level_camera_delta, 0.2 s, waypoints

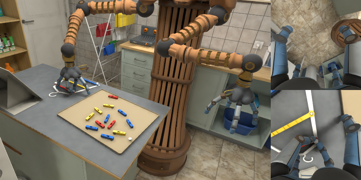R -390 673 1114, 0 100 0, -22 0 -98, 10, tips 0 -14 178, 115 0 177, 1 15 178, -116 0 177. L 502 555 737, 0 100 0, -95 0 32, 195, tips 0 110 179, 110 0 179, 0 -110 179, -110 0 179. Base. Camera 704, 3 50 86, 100 -6 0

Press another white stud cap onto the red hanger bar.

R500501500500500500490t500504499i500500500m500496499r500500500 L500500500 B500500500
